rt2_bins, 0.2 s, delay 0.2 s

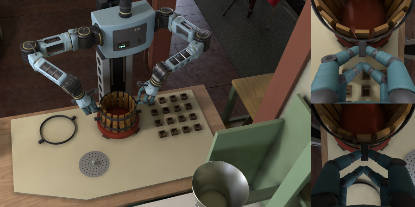R 387 -319 1011, 9 41 -91, 98 -18 1, 6, tips 18 -8 129, 19 14 130, -19 5 130, -19 -4 130. L 433 -68 1011, -7 -42 -91, -98 18 -1, 6, tips 19 10 130, 19 -12 130, -19 -4 130, -19 5 130. Base. Camera 1536 -658 2455, -56 34 -76, 44 89 7

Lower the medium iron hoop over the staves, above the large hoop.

0 128 128 125 128 128 128 255 128 128 128 128 128 128 128 128 128 128 128 128 128 128 125 128 128 128 255 128 128 128 128 128 128 128 128 128 128 128 128 128 128 128
